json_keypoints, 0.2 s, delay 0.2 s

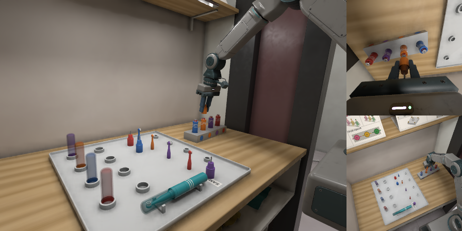R 654 -57 138, 21 -2 -98, 9 100 0, 24. Base. Camera 102 627 284, 73 -65 -21, -66 -75 3
{"arm": {"points": [628.9, -55.3, 255.1, 652.1, -79.5, 137.7, 656.0, -35.3, 137.8]}, "base": [0.0, 0.0, 0.000]}

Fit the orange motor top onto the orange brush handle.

{"arm": {"points": [627.9, -55.3, 231.2, 652.1, -67.4, 113.8, 653.9, -47.3, 113.8]}}
